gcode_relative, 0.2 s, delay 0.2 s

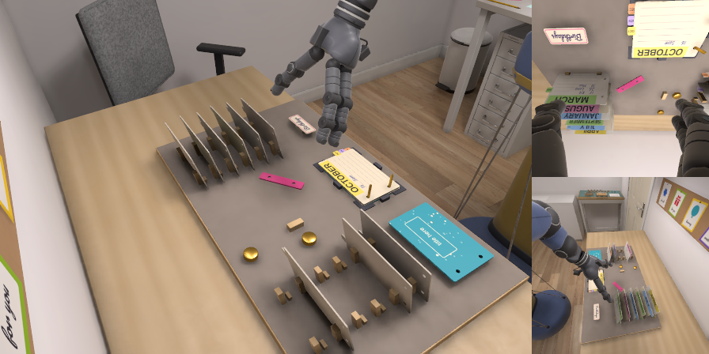R 785 -215 153, 51 -2 -86, 7 100 1, 152, tips 0 -100 172, 15 99 174, -15 98 174. Base. Camera 1160 327 571, -35 -66 -67, -87 50 -3

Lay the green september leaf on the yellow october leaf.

G91 G1 X39.0 Y-28.3 Z-3.3 A0.9 B-1.4 C0.2 S152.2
